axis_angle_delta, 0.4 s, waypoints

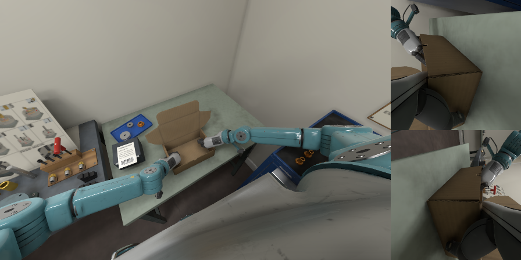R 441 -246 25, 67 1 -74, 4 100 4, 4, tips 15 37 122, 22 55 123, 4 57 123. L 433 -38 21, 67 14 -72, -14 99 7, 3, tips 11 -37 123, 24 -55 123, 5 -56 124. Base. Head -26 52. Camera 115 -32 615, 55 -27 -79, -43 -90 0

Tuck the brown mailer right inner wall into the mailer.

right position: -0.1 0.1 -1.3; rotation: 0.35 0.89 0.30 0.3; gripper: 0.0; thumb: 0.4 2.8 -1.5; index: -0.2 -1.5 -0.7; middle: 0.0 -0.6 -0.3
left position: 0.4 -0.1 -1.2; rotation: -0.79 0.14 -0.60 4.6; gripper: 0.0; thumb: 0.9 -3.2 -1.7; index: -0.4 1.7 -0.8; middle: 0.0 0.9 -0.4
base: 0.0 0.0 0.0
